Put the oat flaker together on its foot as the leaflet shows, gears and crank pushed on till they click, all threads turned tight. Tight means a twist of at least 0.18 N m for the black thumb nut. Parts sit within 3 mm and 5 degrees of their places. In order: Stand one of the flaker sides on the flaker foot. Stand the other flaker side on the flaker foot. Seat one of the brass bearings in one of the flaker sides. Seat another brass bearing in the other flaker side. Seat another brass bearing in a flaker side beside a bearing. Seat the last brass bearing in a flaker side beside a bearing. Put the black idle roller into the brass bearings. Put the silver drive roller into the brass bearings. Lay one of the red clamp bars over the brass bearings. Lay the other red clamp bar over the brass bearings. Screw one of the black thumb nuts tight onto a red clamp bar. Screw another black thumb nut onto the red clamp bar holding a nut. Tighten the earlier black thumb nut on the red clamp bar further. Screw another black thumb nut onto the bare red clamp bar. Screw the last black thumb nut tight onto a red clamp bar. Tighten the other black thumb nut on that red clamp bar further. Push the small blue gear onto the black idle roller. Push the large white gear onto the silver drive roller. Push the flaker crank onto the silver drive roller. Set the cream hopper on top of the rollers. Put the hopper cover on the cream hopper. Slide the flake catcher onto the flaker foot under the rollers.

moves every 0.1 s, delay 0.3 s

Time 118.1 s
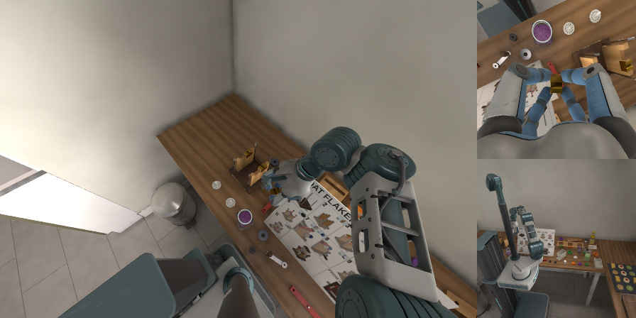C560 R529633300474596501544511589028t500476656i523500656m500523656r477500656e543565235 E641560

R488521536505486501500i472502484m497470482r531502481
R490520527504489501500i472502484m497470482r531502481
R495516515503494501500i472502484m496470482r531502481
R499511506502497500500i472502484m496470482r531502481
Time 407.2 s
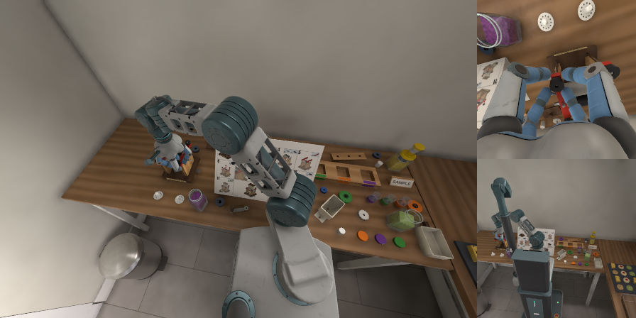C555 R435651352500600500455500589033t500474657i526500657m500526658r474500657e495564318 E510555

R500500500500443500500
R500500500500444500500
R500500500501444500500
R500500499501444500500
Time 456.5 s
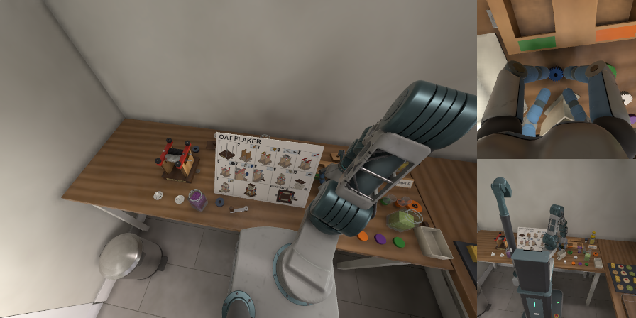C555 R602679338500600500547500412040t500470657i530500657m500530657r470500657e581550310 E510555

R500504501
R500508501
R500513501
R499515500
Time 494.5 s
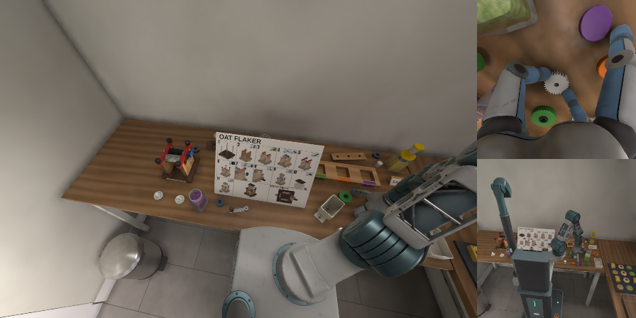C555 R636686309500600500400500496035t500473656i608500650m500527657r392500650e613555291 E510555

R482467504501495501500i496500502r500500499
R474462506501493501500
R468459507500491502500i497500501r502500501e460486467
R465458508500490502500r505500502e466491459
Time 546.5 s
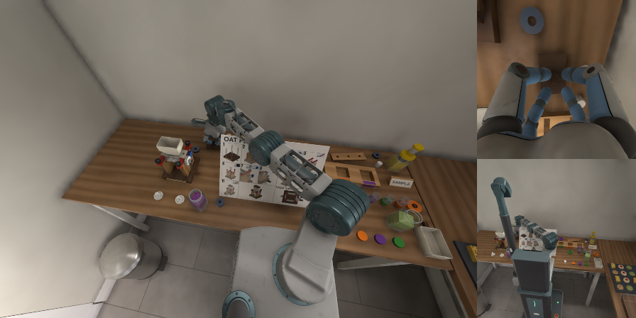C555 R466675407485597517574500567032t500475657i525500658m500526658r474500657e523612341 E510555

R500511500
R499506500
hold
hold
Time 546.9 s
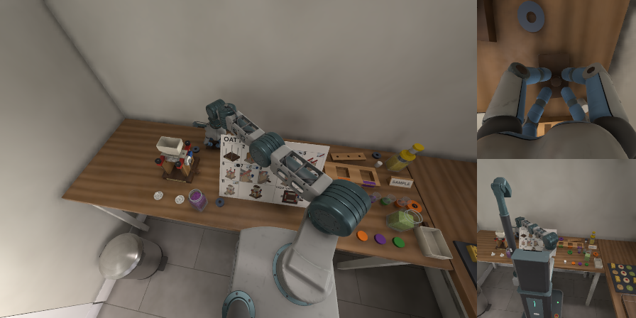C555 R466680407484597517574501567032t500475657i525500658m500526658r474500657e524614341 E510555

hold
R501500500
Rt500511500i488500500m500488500r511500500
hold
Rt500510500i492500500m500489500r511500500
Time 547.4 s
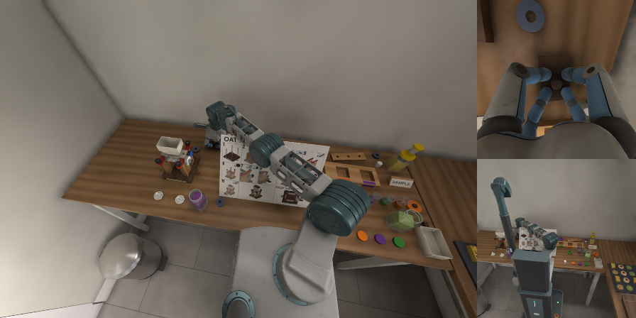C555 R466682407484597517574501567032t500475657i525500658m500526658r474500657e524615341 E510555

Rt500503498i494500497m500494497r505500497
Rt500507495i486500492m500487492r512500493
Rt500511493i481500489m500482489r517500490
Rt500508496i486500492m500486492r513500493
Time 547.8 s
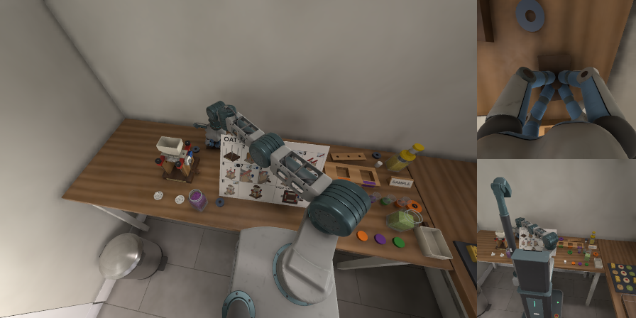C555 R466682407484597517574501567015t500483658i518500659m500517659r482500658e524615341 E510555

Rr513500493
Rt500508496i486500492
Rr514500493
hold
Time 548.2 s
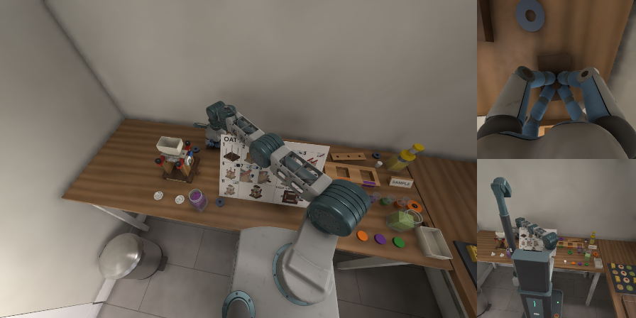C555 R466682407484597517574500567013t500484656i516500657m500516657r483500657e524615341 E510555

hold
hold
R500501500
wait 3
R500497500
R499491500
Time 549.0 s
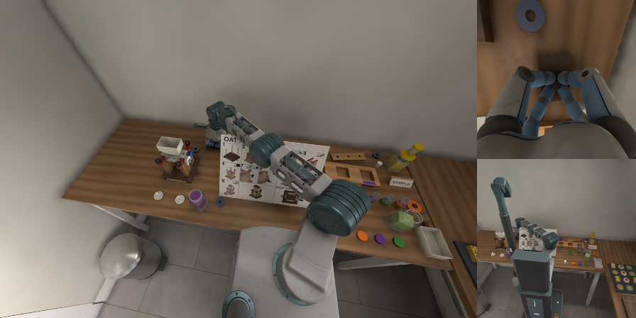C555 R466682407484597517574500567013t500484656i516500657m500516657r483500657e524615341 E510555

R497481497
R495471494
R491461491501501501500m500486492r514500492
R487455488502502501500t500509496i485500492m500485492r515500492
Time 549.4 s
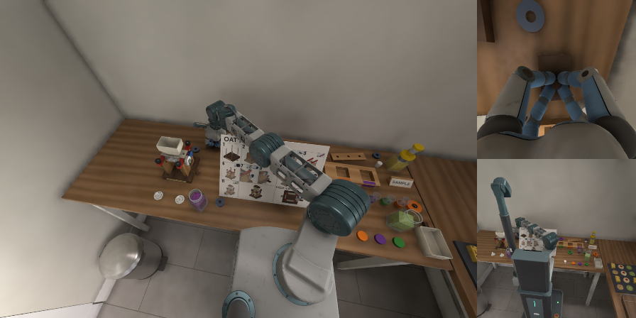C555 R466680407484597517574500567013t500484656i516500657m500516657r483500657e524614341 E510555

R485451485
R484450484501502500500t500510495i483499491m500484491r516499491
R484451484502502500500t500511494i481499490m500482490r518499490
R483451484502502501500i481499489m500481489r519499489
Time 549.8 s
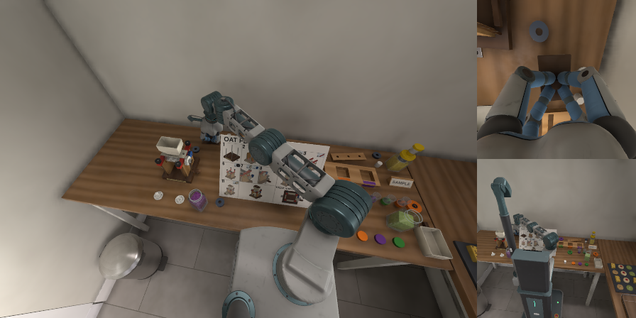C555 R462665403483597519575500566013t500484656i516500657m500516657r483500657e523606338 E510555

R483451484502502501500
R484452484i481499489
R482456482501502500500
R479461480502502500500
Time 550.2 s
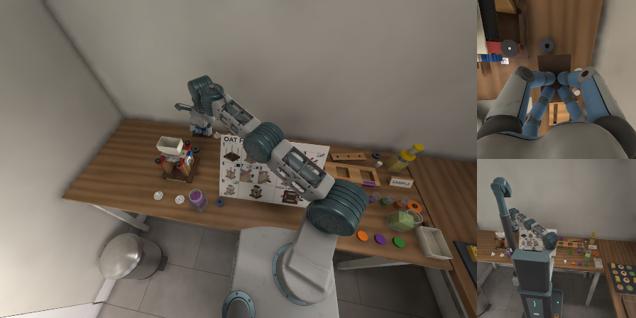C555 R456644397482596522577500564013t500484656i516500657m500516657r483500657e518595333 E510555

R473474474502502500500
R468486468502502500500
R464495464502502500500
R464499464502502501500
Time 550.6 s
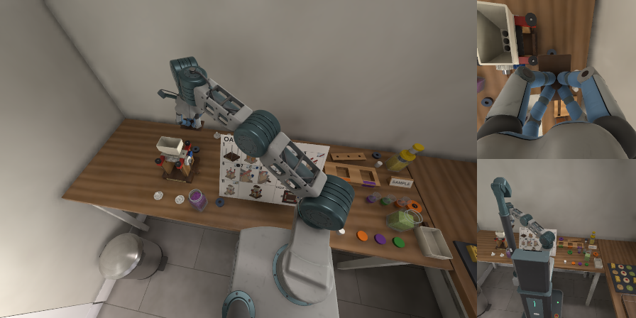C555 R448625389482595524578499562013t500484656i516500657m500516657r483500657e511579327 E510555

R469504469
R476508477501501500500
R486510487501501500500
R494509494
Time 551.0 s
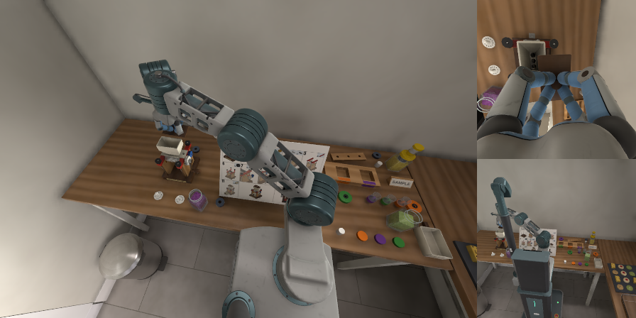C555 R433621375482595527580498560013t500484656i516500657m500516657r483500657e501573319 E510555

R500505499
hold
hold
R500500499
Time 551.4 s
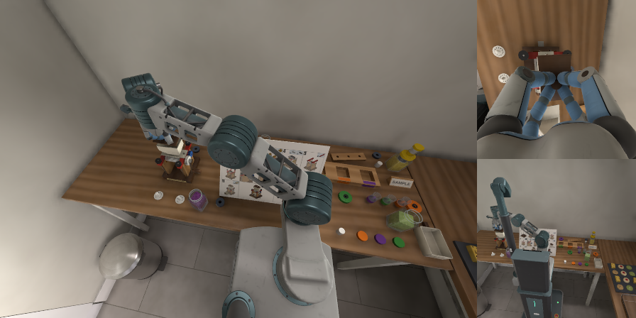C555 R426625368482594529581498559013t500484656i516500657m500516657r483500657e497575315 E510555

R500500500
R499502501498500499500
R499504502497501497500
R499505501
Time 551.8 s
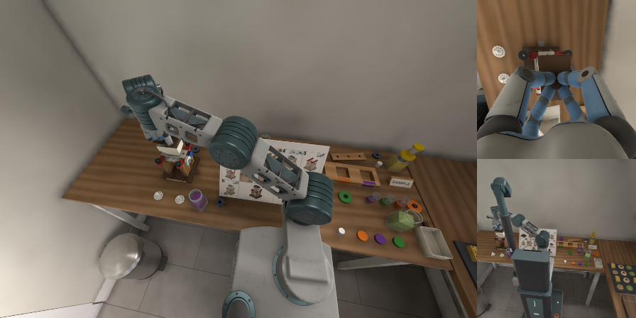C555 R426626368482594528581498559013t500484656i516500657m500516657r483500657e497575315 E510555

R500505499
R503503497
R504502497499500500500
R501502498496499498500
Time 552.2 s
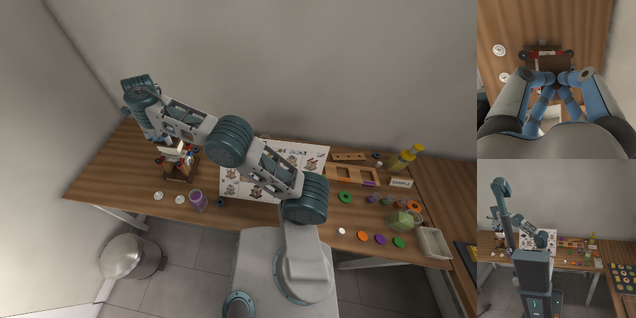C555 R426627368485595526581497558013t500484656i516500657m500516657r483500657e495575316 E510555

R499503502493499497500
R497504504492500497500i482499490r519499489
R498503504493500497500
R499501502
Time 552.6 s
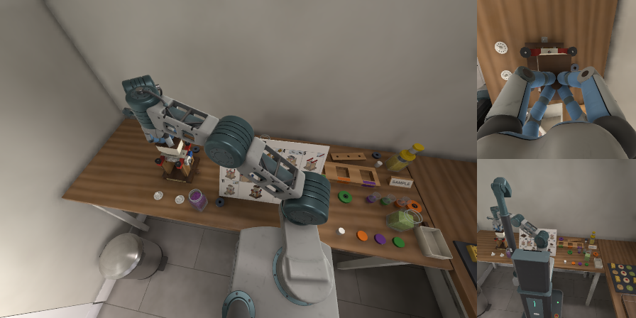C555 R426629367486596522581498559013t500484656i516500657m500516657r483500657e494576317 E510555

hold
hold
hold
hold
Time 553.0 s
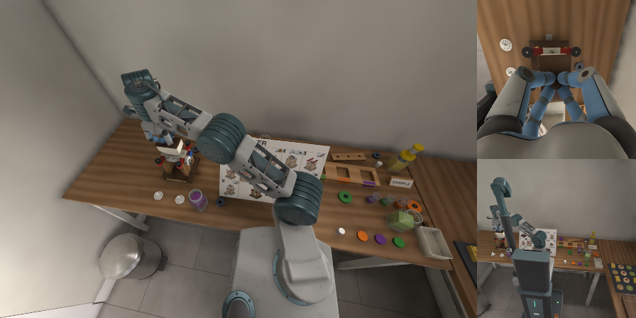C555 R426630368489598515581500559013t500484656i516500657m500516657r483500656e490577320 E510555

R500501500
R501502501499501500500
hold
R500501500i482499490r519499489
R500501500i482499490r519499489
Ri482499490r519499489
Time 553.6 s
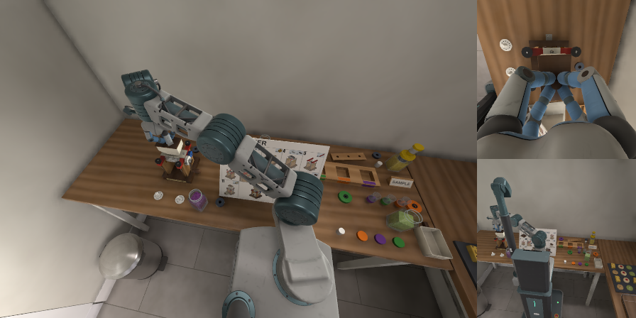C555 R426630368489598514581500559013t500484656i516500657m500516657r483500656e490578321 E510555

Rt500508496i486499493m500485492r515499492
Rt500503499i495500498m500495498r505500498
Rt500499500i501500500m500501500r499500500
Rt500497500i503500500m500503500r497500500
Rt500495500i505500500m500505500r495500500
Rt500491500i509500500m500509500r492500500
R500500500
Rt500496501i505500500m500505500
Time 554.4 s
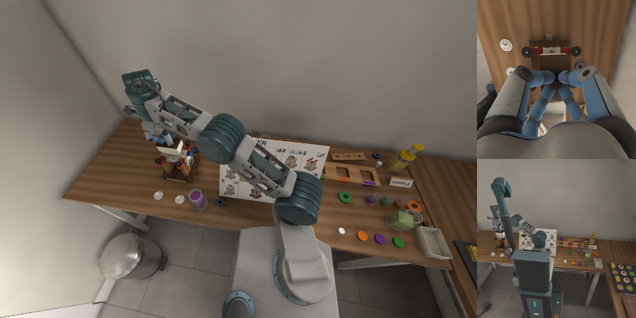C555 R426630369489598514581500558018t500482656i518500657m500518657r481500657e489578321 E510555

Rr496500501
Rr496500501
hold
Rr496500502
hold
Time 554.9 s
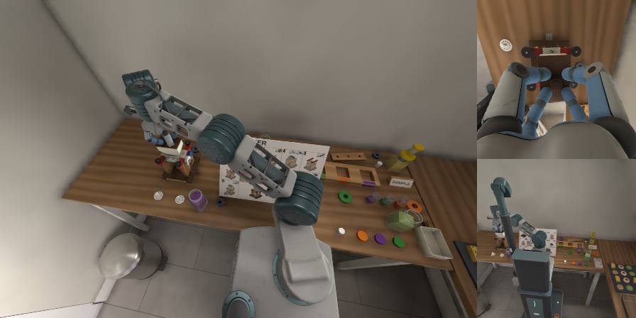C555 R426630369489598514581500558033t500474658i526500657m500526657r475500657e489578321 E510555

hold
Re502497500
Re507490501
Re509485501
Rr496500502e507483500
Re504482499
R500500500t500496500i503500500m500503500r492500502e502483498
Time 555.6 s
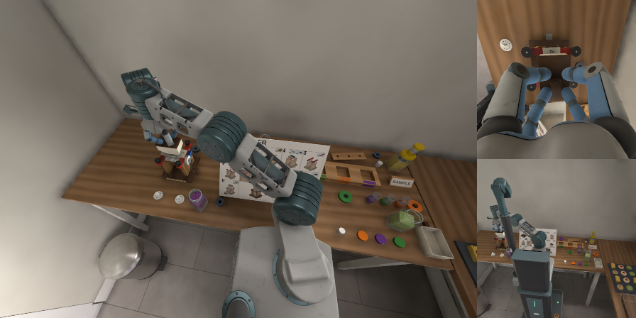C555 R426630369490598514581500558033t500474658i526500657m500526657r474500657e491575321 E510555

R500496499e500487497
R502491498t500497500r491500501e500491497
R506484497r496500500
R512480495500501500500r502500499
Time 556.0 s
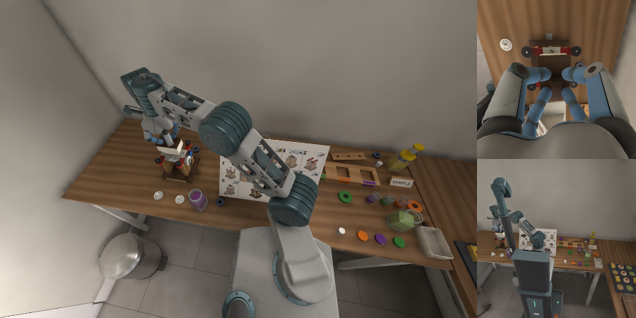C555 R426630369490598514581500558034t500473658i527500657m500527657r474500657e493568320 E510555

R525482492500504500500r504500499
R537488489499506500500
R548493487499507500500
R553497485498508500500
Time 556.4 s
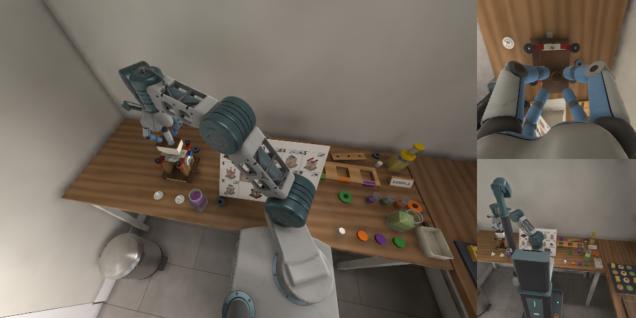C555 R429624367490598514582500558040t500470658i529500657m500529657r467500658e495564318 E510555

R554499484498509500500
R554498485498509500500
R554498486498508500500
R554498485497508499500
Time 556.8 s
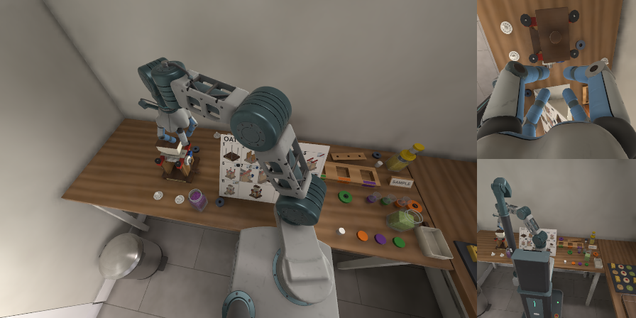C555 R447621362491599514587501549040t500470658i529500657m500529657r470500658e514555314 E510555

R555499485497509499500
R554499485498509500500
R554498486498508500500
R554498485498508500500
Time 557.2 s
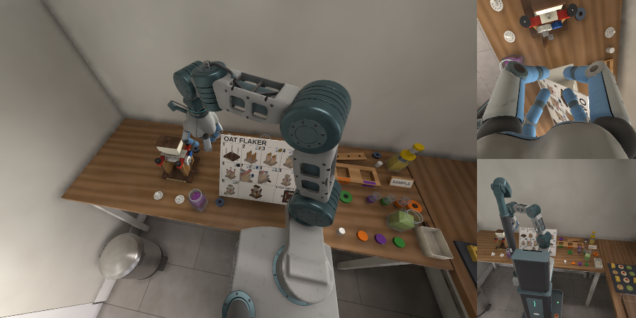C555 R470620355492599513593503538040t500470658i529500657m500529657r470500658e535549307 E510555

R554498485498509499500
R554498485498509499500
R554498486497508500500
R555499486497508500500
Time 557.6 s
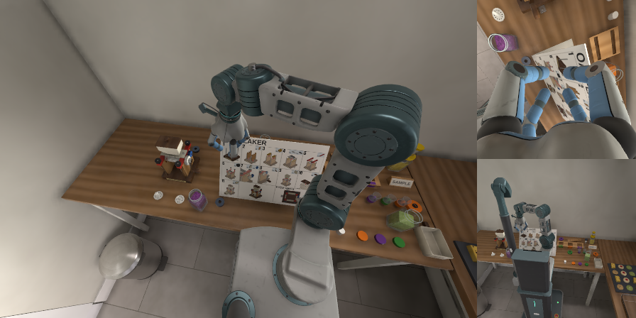C555 R494620349493599512597504526040t500470658i529500657m500529657r470500658e555545298 E510555

R555499486498509499500
R554498485498509499500
R554498485498509500500
R554499486498509500500
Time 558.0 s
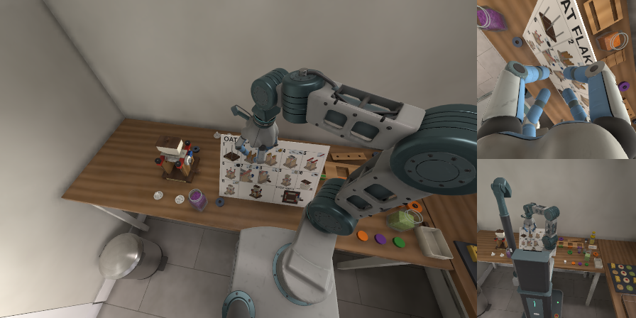C555 R517619343494599510599505513040t500470658i529500657m500529657r470500658e572546286 E510555

R554499486498508500500e516503465
R554498486498508499500e512502466
R555498485498509499500
R554499485498509500500
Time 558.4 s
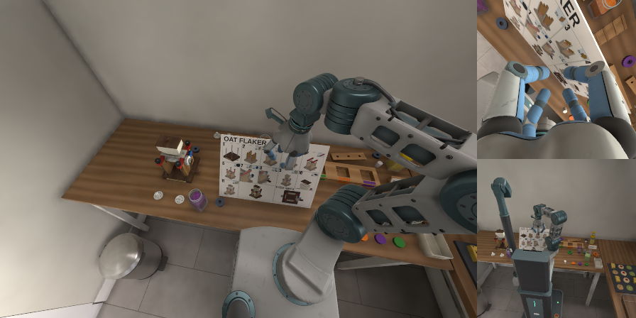C555 R540619336495599509600505500040t500470658i529500657m500529657r470500658e583548271 E510555

R553499485498508500500
R554498485498508499500
R554498486499509499500
R554499486499509500500
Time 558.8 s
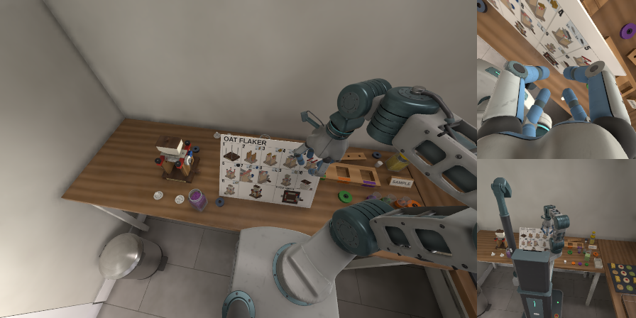C555 R564618330496600507599505487040t500470658i529500657m500529657r470500658e586549256 E510555

R554499485498509500500
R554498486498509499500
R554498486498508499500e501495504
R554498486498508499500e506495507
